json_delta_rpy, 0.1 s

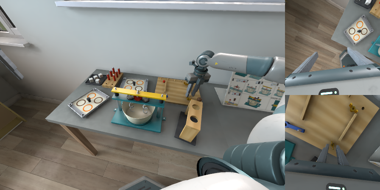R 492 -535 63, 0 -1 -100, -24 -97 1, 32. L 679 386 312, 0 0 -100, 0 -100 0, 128. Base. Head -22 44. Camera 131 -32 567, 67 -27 -70, -37 -93 0

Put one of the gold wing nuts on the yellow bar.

{"right": {"position": {"x": 0.6, "y": -0.4, "z": -8.6}, "rotation": {"roll": 0.5, "pitch": -0.1, "yaw": 2.5}}}
